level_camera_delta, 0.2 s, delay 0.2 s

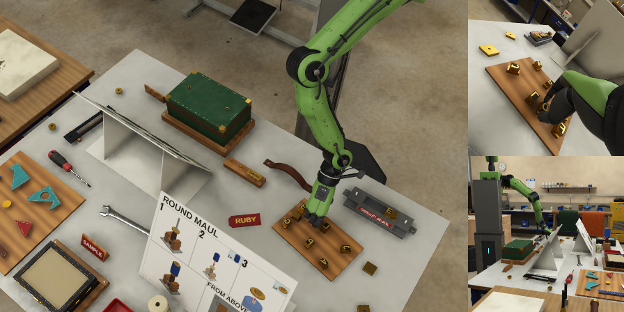R 243 1296 693, -3 100 1, -45 -1 -89, 13, tips 15 27 125, 15 68 125, 7 43 74, -10 40 66. Base. Camera 2150, -1 81 58, 100 1 0

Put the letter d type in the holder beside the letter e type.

R500503499500500500492t500506499i500494500m500500499r500501500 B500500500
